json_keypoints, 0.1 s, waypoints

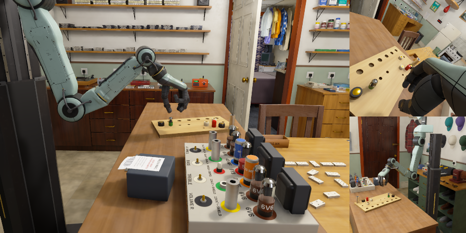R 474 304 129, 4 4 -100, 69 73 5, 29, tips 20 32 149, 31 80 150, 8 80 150, -13 49 80. Base. Camera 863 -609 388, -38 88 -29, 92 40 1
{"arm": {"points": [469.9, 299.7, 248.8, 457.5, 286.1, 127.7, 491.2, 321.8, 130.2], "thumb": [19.6, 31.7, 148.6], "index": [31.1, 79.9, 149.7], "middle": [8.3, 80.1, 149.9], "ring": [-13.2, 48.7, 79.6]}, "base": [0.0, 0.0, 0.000]}

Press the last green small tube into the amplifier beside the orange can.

{"arm": {"points": [430.0, 354.8, 232.6, 418.1, 341.3, 111.5, 450.6, 376.9, 113.9], "thumb": [19.7, 31.6, 148.5], "index": [30.9, 79.1, 150.5], "middle": [8.7, 79.3, 149.8], "ring": [-13.1, 48.7, 79.7]}}
